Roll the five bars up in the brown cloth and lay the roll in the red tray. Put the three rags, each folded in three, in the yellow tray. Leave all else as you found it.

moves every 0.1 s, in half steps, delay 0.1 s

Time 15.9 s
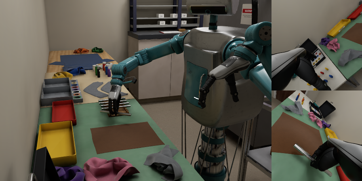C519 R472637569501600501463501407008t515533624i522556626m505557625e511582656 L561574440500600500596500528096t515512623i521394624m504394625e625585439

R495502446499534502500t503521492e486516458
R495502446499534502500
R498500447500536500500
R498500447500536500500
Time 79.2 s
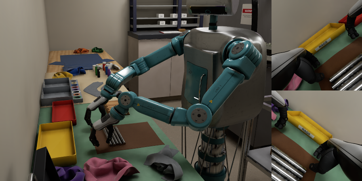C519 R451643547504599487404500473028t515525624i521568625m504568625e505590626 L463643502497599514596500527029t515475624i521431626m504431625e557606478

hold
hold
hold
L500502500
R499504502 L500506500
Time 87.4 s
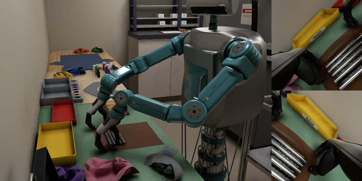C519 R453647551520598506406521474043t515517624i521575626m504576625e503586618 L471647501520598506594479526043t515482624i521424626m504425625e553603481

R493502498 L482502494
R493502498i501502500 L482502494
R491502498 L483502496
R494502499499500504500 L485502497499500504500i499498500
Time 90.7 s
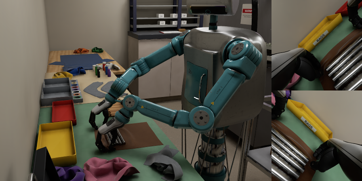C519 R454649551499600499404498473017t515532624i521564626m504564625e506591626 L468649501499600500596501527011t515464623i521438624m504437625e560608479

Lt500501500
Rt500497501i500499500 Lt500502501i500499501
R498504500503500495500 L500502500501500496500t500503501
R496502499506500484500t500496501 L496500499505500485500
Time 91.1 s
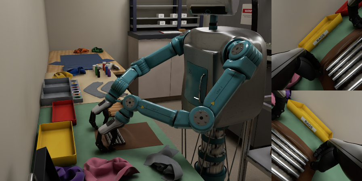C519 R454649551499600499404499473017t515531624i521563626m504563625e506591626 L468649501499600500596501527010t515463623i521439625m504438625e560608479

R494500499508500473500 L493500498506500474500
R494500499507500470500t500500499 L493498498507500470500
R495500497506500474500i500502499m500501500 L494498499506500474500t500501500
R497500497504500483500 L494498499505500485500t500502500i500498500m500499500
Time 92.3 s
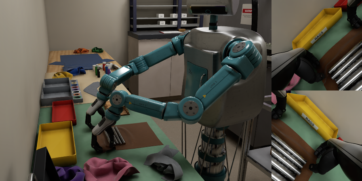C519 R452647551519598505406520474033t515523624i521573625m504571625e503586617 L466648500520598506594479526031t515476624i521430625m504430625e550601483

R496502499t500496500i500507500m500503500 L498502499499500502500t500504500i500492500m500497500
R496502499500500502500 L498502499499500502500i500493500m500497500
R496502499499500504500t500497500i500505500m500503500 L498502499499500504500t500504500i500493500m500497500
R498504499498500507500i500504501 L498504499499500506500
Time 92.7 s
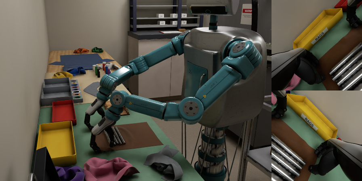C519 R451647551518598505405518473041t515520624i521578625m504574625e503586617 L466647500517598505595482526040t515480624i521423625m504426625e550601483

R500506500496500511500 L498504499496500511500i501496500
R502508501496500517500i500502501 L502508500494500518500i501498501
R503510503495500522500i500501500e507512527 L504508501495500522500e531524482
R504510501495500522500e506512525 L504508501495500522500i500500501m500499500e533522482
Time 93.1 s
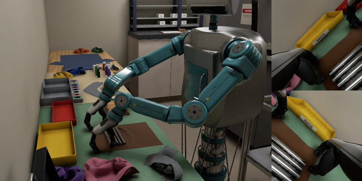C519 R451648550507600502404507473044t515518624i521578625m504576625e504588621 L465648500507600502596493527044t515482624i522421625m504425625e553604481

R502510501496500517500i500501500 L502510501494500518500
R502508501496500509500i500500501 Li499500500
R500510502i500501500 L500510500i500502500
Rt501504500i500497500m500499500 L500512500500500500500t501500500
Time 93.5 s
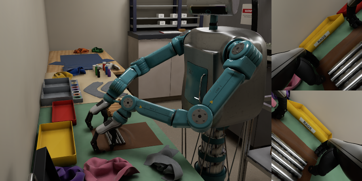C519 R452648550497600498404496473044t514518624i521579626m504576625e505590625 L465649500497600499596504527045t514482624i521422626m504424625e558607479

R500512500t501500500m500500501 Li500502499
hold
R498512500t501499501 Li500501500
Lt502500501
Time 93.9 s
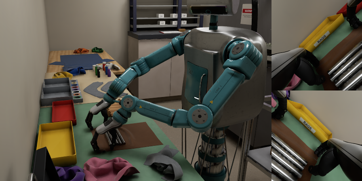C519 R452649550497600498404497473043t514518624i521576626m504576626e506590625 L465649500497600499596504527043t514482624i521424625m504424625e558607479

Rt502499501
hold
R500514502500502502500t501502500i500498500m500498499 Lt501498500i500502500m500501500
R502514501t501506499i500495499m500497499 L502512500t501494499i500505499m500502499
R504514501500500502500t502512498i500492499m500495499 L504512501500500502500t502489498i500508498m500504499
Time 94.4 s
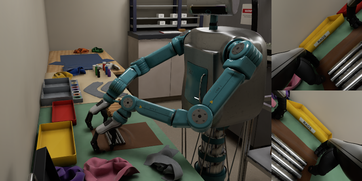C519 R451648550497600498404497473043t514518624i521576626m504575626e505590625 L465648500497600499596503527043t514482625i521425626m504424625e558607479

R503512503t503519496i500488497m500493498 Lt502482497i499511498m500506499
R501512504t502517497i500490498 L502512500t502484497i499509498m500506499
R500510502t501513497i500492498m500494499 L502510500t502484496i500509498m500506499
R502508501500500502500t500505500i500497500 L502508500499500502500t501490498i500506499m500506499
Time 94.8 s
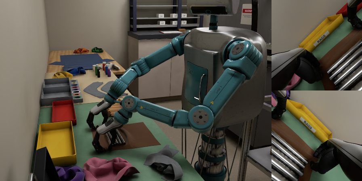C519 R452649551496600499404496473018t516533621i521564623m504568624e506591625 L466649500496600500596504527021t516469622i521436624m504430624e559608479

R502506501t500500501i500500501 L502506500t500496500i500503500m500504500
R503506503500500502500m500499501 L504504499
R502506501t499496502m500499501 L504504499t499503501i500499501m500501501
R504506501 L504506499t499504502i500499501
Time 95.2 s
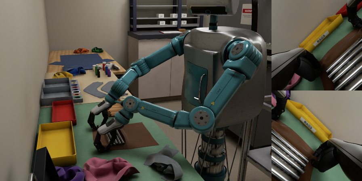C519 R453649551495600498404495473010t517538621i521561624m504565624e506591626 L467649501495600499596505527008t517461621i521441623m504435623e560609478

R505506503t499495502i500501501 L504506499t499505502i500498501
Rt499495502 L504506499500500500500t499506502i500498501m500500501
Rt499494502i500501501
Rt499494502m500499501 Lt499507502i500498501
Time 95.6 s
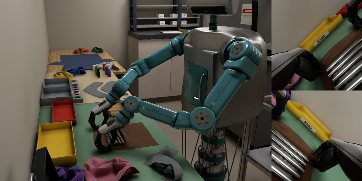C519 R454649551495600498404494473011t516537622i521562624m504564624e506591626 L468649501494600499596506527010t516462622i521439624m504436624e561609478

Rt499494502
Rt499494502 L502508500
Lt499506502
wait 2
Rt499494502i500501500 Li500499500
Rt499496501 Lt499504501
Rt500501500i500497499m500498499 Lt500498500i500504499m500502500
Rt500506498i500493498m500496498 Lt500492498i500508498m500504499
Rt500508498i500492498 Lt501489496i500510497m500505498
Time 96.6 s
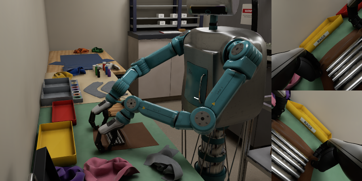C519 R454649551495600498404494473012t516536623i521563625m504563625e506591626 L468649501494600499596506527012t516464622i521437625m504436625e561609478

Rt501509497i500493498m500496499 Lt501488496i500509497m500505498
Rt501513495i499491497m500495499 Lt501489496i500508498m500504499
Rt501513495i499491497m500495499 Lt501490496i500507497m501504499
Rt501514495i499490497m500496499 L498504499t501488495i499508497m501504499
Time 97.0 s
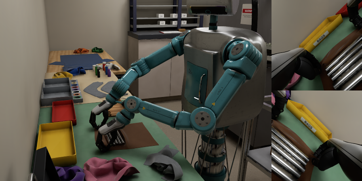C519 R454649551495600498404495473000t516542621i521556623m504557623e506591627 L468649501494600499596506527000t517455620i521446622m504442623e561609478

R498506500t502515494i500489496m500496499 Li499509496m500504499
Ri500488496m500496499 Lt502488495
Rt502516493m500496499 Li499510496m500504499
Ri499487495 Lt503487495i499511496
Rt502517493m500497499
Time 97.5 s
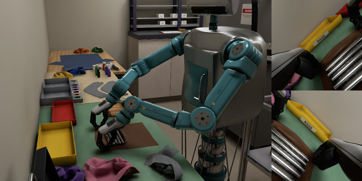C519 R454649551495600498404494473000t516543621i522555624m504553622e506591627 L468649501494600499596506527000t515453620i520446623m504446622e561609478

Lt503487494m500503499
Rm501497499 Lt503486494i500513495m500504499
Ri498486495m501496499
R498506500
R498502500t502518492 L500502498t503485494i499513495m500504499
R499500502t502519492i500485494m500496498 L500498498t503485493
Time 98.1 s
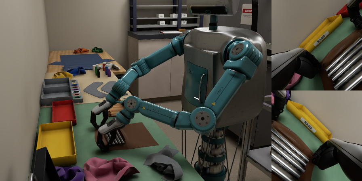C519 R454649551495600498404494473000t516543622i520555624m505552623e506591626 L468649501494600499596506527000t515453621i521446624m504447623e561609478

R498498500 L498498499
Lt503485493i498515494m500503499
Rt502519491
Rm500495498
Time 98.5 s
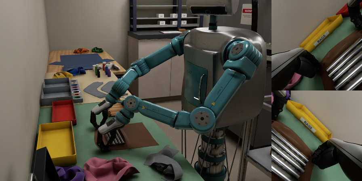C519 R454649551495600499404495473000t516543622i523554625m505552623e506591626 L467649500495600499596505527000t514452621i521446625m504449623e561609478

Lt504485493m501504498
Rt502520491 L500500500500500498500t504484493i500516493
L498500499502500489500
L496498499507500476500
L494498499509500469500t502490495i498512495m500502499
